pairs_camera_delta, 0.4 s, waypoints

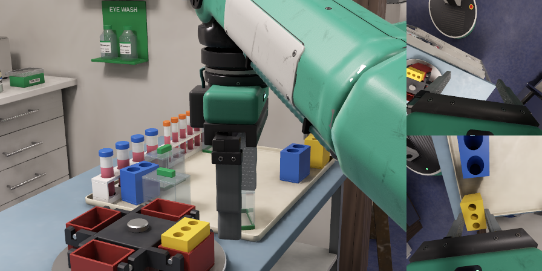R 294 2 1446, 3 96 29, -90 -10 43, 48. L 36 64 562, 2 96 28, -20 28 -94, 110. Base. Camera 1354, -2 -96 -28

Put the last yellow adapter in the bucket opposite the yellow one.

R: position x=-2 y=-32 z=-9 rotation rx=-0.1 ry=+0.0 rz=-0.1 grip=-10 | L: position x=+0 y=+0 z=+0 | base forward=+0 left=+0 turn_left=+0.0
